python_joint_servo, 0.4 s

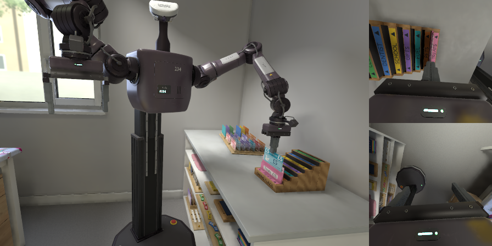R joints 18 135 -9 130 -68 41 127, 319 -383 1134, 0 0 -100, 0 -100 0, 110. L joints -46 134 16 105 -46 19 110, 459 360 936, 0 0 -100, -46 -89 0, 0. Torso joints 760. Base. Camera 856 -438 1198, -79 58 -19, 58 81 4
right.servo_j([0.311, 2.364, -0.150, 2.269, -1.191, 0.707, 2.219])
right.gripper.move(0.110)
left.servo_j([-0.796, 2.344, 0.285, 1.830, -0.810, 0.336, 1.917])
left.gripper.move(0.000)
torso.move(0.760)
base.move(0.000, 0.000, 0.000)

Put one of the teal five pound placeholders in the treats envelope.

right.servo_j([0.312, 2.364, -0.150, 2.270, -1.191, 0.707, 2.219])
left.servo_j([-0.885, 2.356, 0.297, 1.792, -0.767, 0.311, 1.918])
